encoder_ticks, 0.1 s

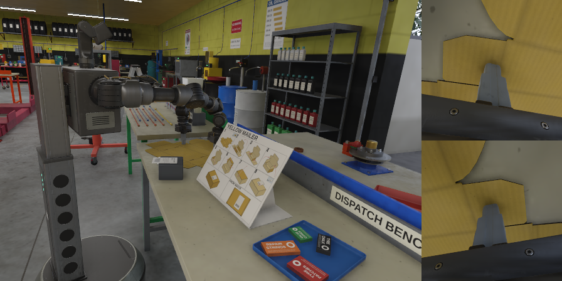R joints 90 6 -125 42 -62 30 -57, 675 -187 816, -2 9 -100, 17 -98 -9, 0. L joints 90 3 -115 58 -64 15 -23, 630 86 817, 1 -8 -100, 16 -98 8, 0. Torso joints 703. Base. Camera -287 -1354 1327, 60 75 -28, 79 -61 5
3070,2112,630,2520,1343,2384,1404,0,3072,2084,744,2703,1315,2215,1791,0,703,0,0,2048

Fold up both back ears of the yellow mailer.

3082,2129,603,2507,1336,2403,1374,0,3089,2152,753,2781,1306,2193,1790,0,703,0,0,2047
